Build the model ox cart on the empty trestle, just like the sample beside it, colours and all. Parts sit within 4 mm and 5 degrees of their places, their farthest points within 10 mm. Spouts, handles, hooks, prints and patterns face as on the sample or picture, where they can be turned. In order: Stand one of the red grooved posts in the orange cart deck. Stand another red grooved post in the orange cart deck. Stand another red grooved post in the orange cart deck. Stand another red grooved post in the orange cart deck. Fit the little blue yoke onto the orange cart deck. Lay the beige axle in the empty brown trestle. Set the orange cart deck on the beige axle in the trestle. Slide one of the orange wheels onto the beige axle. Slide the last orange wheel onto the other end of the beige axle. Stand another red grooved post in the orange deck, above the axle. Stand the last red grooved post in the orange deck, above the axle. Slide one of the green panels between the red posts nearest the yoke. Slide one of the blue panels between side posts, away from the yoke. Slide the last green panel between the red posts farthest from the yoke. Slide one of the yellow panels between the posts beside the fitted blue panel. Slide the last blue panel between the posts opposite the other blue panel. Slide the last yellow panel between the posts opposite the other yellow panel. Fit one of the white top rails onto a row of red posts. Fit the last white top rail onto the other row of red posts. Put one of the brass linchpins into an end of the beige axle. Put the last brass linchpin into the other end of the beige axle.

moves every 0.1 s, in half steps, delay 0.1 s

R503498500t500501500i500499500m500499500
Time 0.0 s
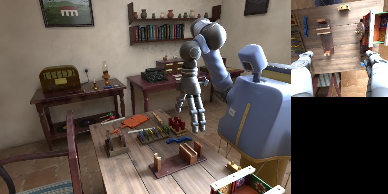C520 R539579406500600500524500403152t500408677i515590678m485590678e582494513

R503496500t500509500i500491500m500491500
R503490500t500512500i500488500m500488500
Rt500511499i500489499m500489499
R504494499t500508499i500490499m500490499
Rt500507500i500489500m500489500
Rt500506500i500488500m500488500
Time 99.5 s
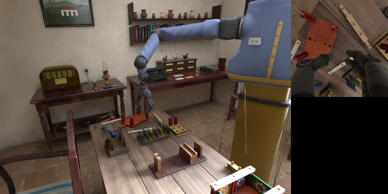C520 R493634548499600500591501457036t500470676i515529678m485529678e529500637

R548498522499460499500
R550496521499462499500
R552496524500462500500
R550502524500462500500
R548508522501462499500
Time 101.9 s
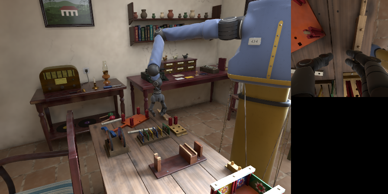C520 R518650560500600500596500529036t500470676i515529678m485529678e536501646

R506492508
R514486520
R527484538
R537486554499502501500
R538494561
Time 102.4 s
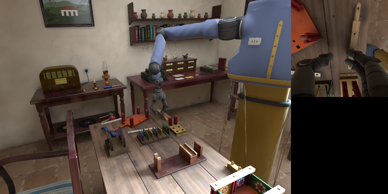C520 R523648568500600500596500528036t500470676i515529678m485529678e543498653

R537500556e550488546
R527506541
R519510527
R513508515
R507504507
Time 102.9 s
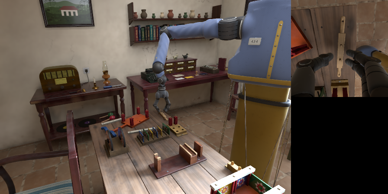C520 R529650578499600500596501528036t500470676i515529678m485529678e550497660

hold
hold
hold
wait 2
R503506500
R504516501
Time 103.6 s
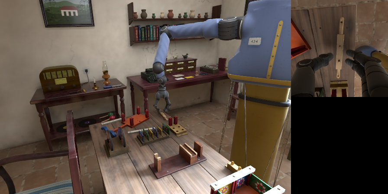C520 R529650578499600500596501528036t500470676i515529678m485529678e551496660

R506522500
R504524501
R503520500
R503512500
R503504500
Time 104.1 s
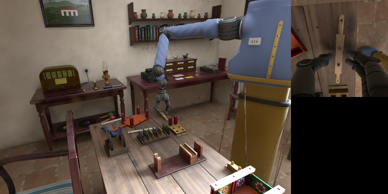C520 R529656578500600500596500528036t500470676i515529678m485529678e547498658

hold
hold
Rt500503500i500496500m500496500
Rt500504500i500495500m500495500
Rt500504500i500495500m500495500
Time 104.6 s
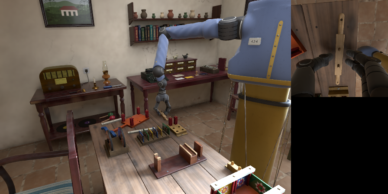C520 R529657578499600500596501528033t500472676i515527678m485527678e547498657

Rt500504500i500495500m500495500
Rt500504500i500495500m500495500
Rt500504500i500495500m500495500
Rt500504500i500495500m500495500
Rt500499500i500499500m500499500
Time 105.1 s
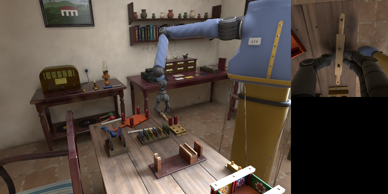C520 R529657578499600500596501528021t500477676i515521678m485521678e547498657

Rt500503499i500497499m500498499
Rt500507497i500495498m500495498
Rt500511496i500493497m500493497
hold
hold
R504486499t500509497i500493498
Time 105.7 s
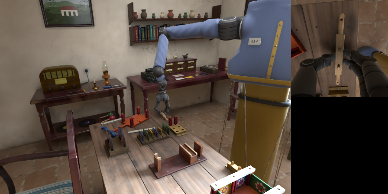C520 R529657578499600500596501528018t500478676i515519678m485519678e547498657

R503470500
R503446500
R501424496e538488535
R504408484e538496532
R506400469e524498521
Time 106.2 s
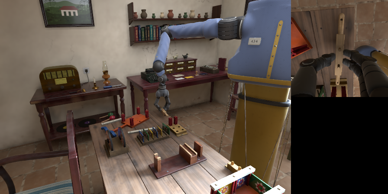C520 R529645578499600499596501528018t500478676i515519678m485519678e553496662

R511414443
R514436418501498499500
R516462398
R518482391501496499500
R519496390
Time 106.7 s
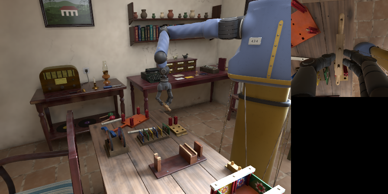C520 R532628558499600500596501529018t500478676i515519678m485519678e547497658

R521498391500498500500
R522496392500498500500
R522496392499496499500
R521496391e434512396
R521498391499496501500e437510390
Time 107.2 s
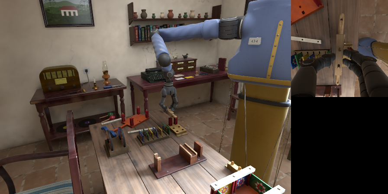C520 R538628527500600500595500531018t500478676i515519678m485519678e521503624

R519496390e443510387
R521498391500498500500e450512383
R521496391499498499500
R522496392499496499500
R521498394
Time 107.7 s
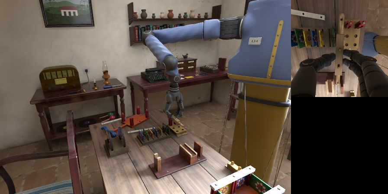C520 R542628497500600500594500534018t500478676i515519678m485519678e508506591

R521496391499496501500e475506383
R519496392
R521496394499498501500e487492383
R521500391499498501500e491482376
R519504392500496500500e497490384
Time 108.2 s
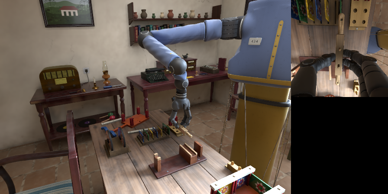C520 R546628470500600499593501536018t500478676i515519678m485519678e503506564

R519514401e502508401
R518524414497498500500
R515528431
R511530446499498501500
R510528465
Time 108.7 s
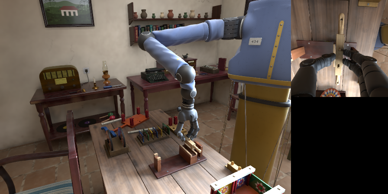C520 R550635446500600500592500538018t500478676i515519678m485519678e504509534

R507520479
R506510489
R504504496
hold
hold
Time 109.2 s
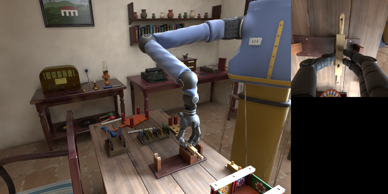C520 R551639443500600499592500539018t500478676i515519678m485519678e505512530

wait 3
R504500499
R504504499503500500500
R506508500504500499500
R504508499
R503508500
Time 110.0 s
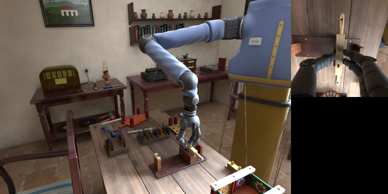C520 R551641443500600501592499539018t500478676i515519678m485519678e505513529

R503506500
R504506501
R503508500
R503508500
R503496500
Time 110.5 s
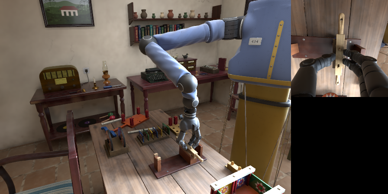C520 R551643443501600501592499539018t500478676i515519678m485519677e506514529

hold
R501498499
hold
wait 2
Rt500505498i500495498m500496499
Rt500501500i500499500m500499500
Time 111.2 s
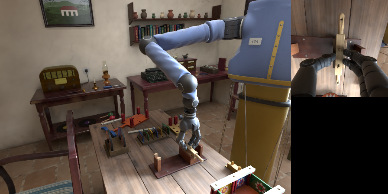C520 R551642443501600501592499539018t500478676i515519678m485519677e506514529

Rt500499500i500501500m500501500
Rt500498500i500503500m500503500
Rt500497500i500504500m500504500
Rt500494500i500509500m500507500
Rt500495500i500509500m500507500
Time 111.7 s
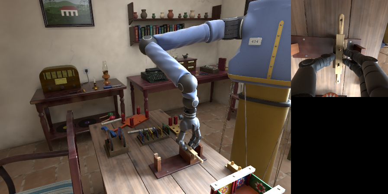C520 R551642442501600501592499539023t500475676i515521678m485521678e506514529

hold
Ri500502500
hold
hold
hold
R503486500
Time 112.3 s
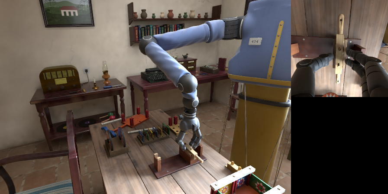C520 R551643443501600501592499539035t500471676i515529678m485528678e506514529

R501472501t500495500i500504500m500505500
R494452511500502500500t500486500i500513500m500513500
R483440526500508500500t500479500i500521500m500521500
R462450553500516500500t500475500i500525500m500525500
R447470574500522500500t500474500i500527500m500527500e488476598
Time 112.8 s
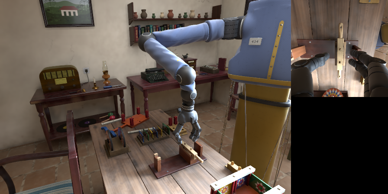C520 R546632448500600501594499533075t500450677i515548678m485548678e503508538

R435486585501526499500t500476500i500527500m500528500
R434494587501526499500t500476500i500523500m500525500
R434498587501526501500t500484500i500516500
R435498588501526501500e506494607
R435498588500526500500t500496500e510488606
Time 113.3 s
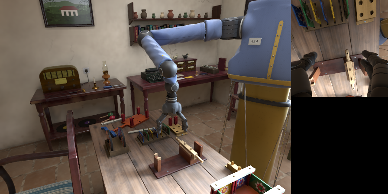C520 R528630472501600501600499510139t500419677i515580679m485580678e503505567

R435496588500526500500
R435496588501526501500t500499500
R434496587500526503500
R434498587500526503500
R434498587501526501500e524492583
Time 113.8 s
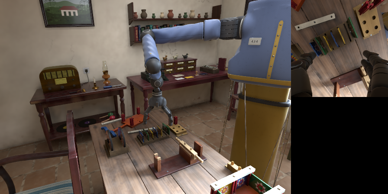C520 R512630493501600500599499488142t500417677i515581679m485581678e507503589

R434498587500526500500e526490576
R434496587500526500500e529494576
R437496587500526503500e530498572
R435496588500526503500e529494565
R435498588501528501500
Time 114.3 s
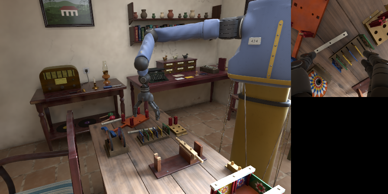C520 R494630516501600500593499464141t500417677i515581679m485581678e514501611

R435496585501526501500
R434496587501526501500
R437498587500526503500
R437504587500526503500
R438514582501524501500
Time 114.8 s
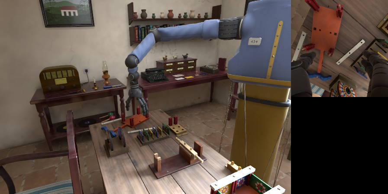C520 R475631540500600499582499442141t500417677i515581679m485581678e522500626

R448538570501522501500
R462560550500516503500e494508492
R478568531500510503500
R490564516
R500550506501502501500
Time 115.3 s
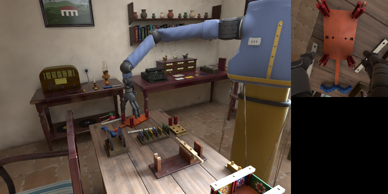C520 R464646555500600500572500430141t500417677i515581679m485581678e522503627

R504534501
R504518499499500501500
R504508499
hold
R503498500
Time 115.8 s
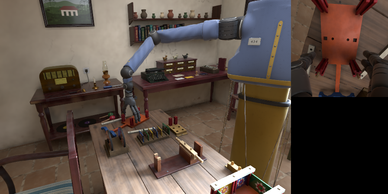C520 R464652555500600500571500430141t500417677i515581679m485581678e522505625

R503498500
hold
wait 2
R503502500
R503510500
R503520500
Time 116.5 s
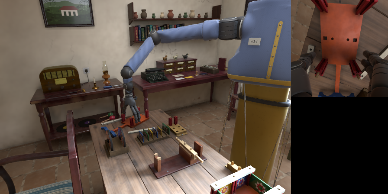C520 R464653555500600499572500430141t500417677i515581679m485581678e522505625

R504526501
R504526501501500501500
R503520500
R503512500
R503508500
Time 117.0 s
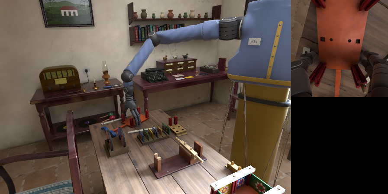C520 R464660555500600500572500430141t500417677i515581679m485581678e520508622

hold
hold
Rt500505500i500497500m500496500
hold
Rt500505500i500496500m500496500
Ri500497500m500496500
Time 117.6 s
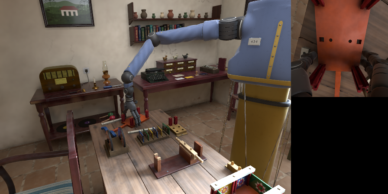C520 R464661555499600500572501430135t500421677i515579679m485578678e520508621

Rt500502500i500497500m500496500
Rt500502500i500497500m500496500
Rt500503500i500497500m500501500
Rt500498500i500497500m500501500
Ri500497500
Rt500504500i500498500m500496500
Rt500514501i500492501m500490501
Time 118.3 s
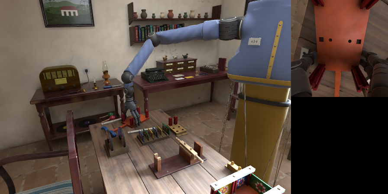C520 R464661555499600500572501430129t500422677i515573679m485575678e520508621

Rt500522502i500486502m500484502
Rt500521502i500484502m500483502
Rt500522502i500482502m500482502
Rm500482502
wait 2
R503486500
R503476500
R503460500
